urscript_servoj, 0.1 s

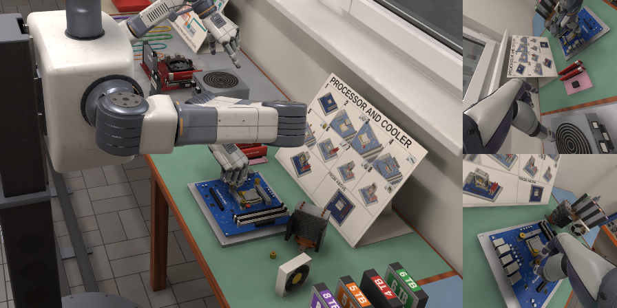R joints 84 6 -113 108 -113 105 -15, 408 -30 52, -1 0 -100, 52 -85 -1, 2, tips 15 35 124, 16 60 125, 6 45 65, -10 42 58, -22 42 52. L joints 31 51 -3 112 78 -90 -47, 519 319 242, 32 12 -94, -34 94 0, 65, tips 15 7 124, 15 -101 125, 6 -44 74, -10 -40 66, -21 -39 60. Torso joints 668. Camera -166 -1168 1008, 37 74 -56, 92 -39 8
servoj([1.4648, 0.1007, -1.9782, 1.8901, -1.9734, 1.8341, -0.2547]) # right
rq_move(249) # right
set_thumb([0.015, 0.035, 0.124]) # right
set_index([0.016, 0.060, 0.125]) # right
set_middle([0.006, 0.045, 0.065]) # right
set_ring([-0.010, 0.042, 0.058]) # right
set_little([-0.022, 0.042, 0.052]) # right
servoj([0.5386, 0.8847, -0.0587, 1.9473, 1.3631, -1.5788, -0.8206]) # left
rq_move(84) # left
set_thumb([0.015, 0.007, 0.124]) # left
set_index([0.015, -0.101, 0.125]) # left
set_middle([0.006, -0.044, 0.074]) # left
set_ring([-0.010, -0.040, 0.066]) # left
set_little([-0.021, -0.039, 0.060]) # left
set_torso([0.668])

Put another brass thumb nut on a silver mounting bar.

servoj([1.4775, 0.0565, -1.9648, 1.7232, -1.6988, 1.8323, 0.0500]) # right
rq_move(255) # right
set_thumb([0.017, 0.042, 0.122]) # right
set_index([0.016, 0.054, 0.123]) # right
set_little([-0.021, 0.042, 0.052]) # right
servoj([0.5410, 0.8834, -0.0607, 1.9467, 1.3624, -1.5791, -0.8197]) # left
